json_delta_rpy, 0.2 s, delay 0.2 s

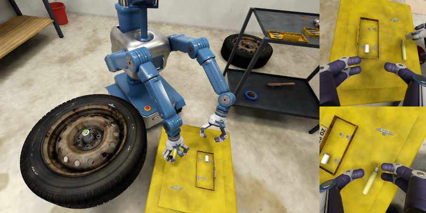R 702 -200 418, 35 -3 -94, -26 -96 -6, 33, tips 0 -26 130, 12 25 131, -12 25 131. L 732 1 462, 28 -46 -84, -72 -68 14, 47, tips 0 32 129, 12 -31 131, -12 -31 131. Camera 914 -479 1239, -52 38 -77, 56 83 3

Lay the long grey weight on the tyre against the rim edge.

{"right": {"position": {"x": 13.0, "y": -10.2, "z": 0.1}, "rotation": {"roll": -1.4, "pitch": -2.5, "yaw": 7.5}}}
